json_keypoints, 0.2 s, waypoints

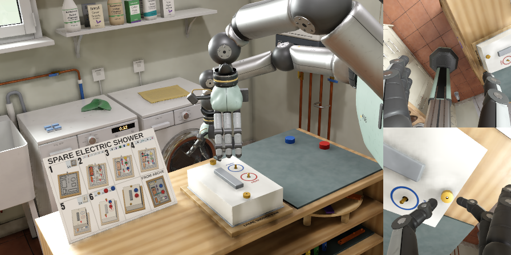R 540 -546 135, 0 0 -100, 91 -42 0, 34, tips 0 -27 145, 23 97 134, 0 25 146, -23 100 132. L 484 -29 440, 0 0 -100, 0 -100 0, 126, tips 0 76 145, 23 -74 147, 0 -74 147, -23 -74 147. Base. Camera 494 999 903, 7 -92 -38, -100 -5 -6
{"right": {"points": [539.6, -545.1, 254.7, 515.5, -534.3, 134.6, 564.4, -557.2, 134.8], "thumb": [0.0, -26.9, 144.9], "index": [23.0, 96.8, 134.2], "middle": [0.0, 24.8, 146.5], "ring": [-23.0, 99.8, 131.6]}, "left": {"points": [484.2, -29.3, 559.6, 483.9, -102.1, 439.4, 483.9, 44.0, 439.7], "thumb": [0.0, 75.7, 144.9], "index": [23.0, -74.1, 146.5], "middle": [0.0, -74.1, 146.5], "ring": [-23.0, -74.1, 146.5]}, "base": [0.0, 0.0, 0.000]}

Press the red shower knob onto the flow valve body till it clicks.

{"right": {"points": [506.5, -557.1, 277.3, 481.5, -545.5, 157.2, 531.7, -569.5, 157.3], "thumb": [0.0, -27.2, 144.9], "index": [23.0, 98.8, 132.2], "middle": [0.0, 26.8, 146.5], "ring": [-23.0, 102.0, 130.1]}, "left": {"points": [484.0, -29.0, 559.6, 483.7, -101.9, 439.5, 483.7, 44.2, 439.6]}}
